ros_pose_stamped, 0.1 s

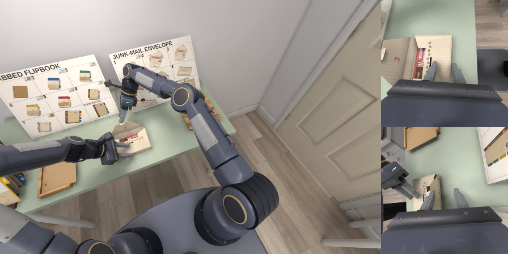R 612 87 82, -28 55 -79, 94 -2 -34, 47. L 455 100 35, 13 -62 -78, -99 0 -17, 37. Base. Camera 40 -27 702, 52 -22 -82, -39 -92 0
right_pose: {position: {x: 0.6118, y: 0.0868, z: 0.0815}, orientation: {x: -0.709, y: -0.626, z: -0.082, w: 0.314}}
right_gripper: {position: 0.0473}
left_pose: {position: {x: 0.4549, y: 0.1003, z: 0.0346}, orientation: {x: 0.645, y: -0.687, z: 0.286, w: 0.174}}
left_gripper: {position: 0.0365}
base: {forward: 0.0000, left: 0.0000, turn_left: 0.000}

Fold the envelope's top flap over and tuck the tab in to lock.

right_pose: {position: {x: 0.6122, y: 0.0872, z: 0.0810}, orientation: {x: -0.710, y: -0.625, z: -0.082, w: 0.314}}
right_gripper: {position: 0.0479}
left_pose: {position: {x: 0.4549, y: 0.1002, z: 0.0342}, orientation: {x: 0.645, y: -0.687, z: 0.286, w: 0.174}}
left_gripper: {position: 0.0362}
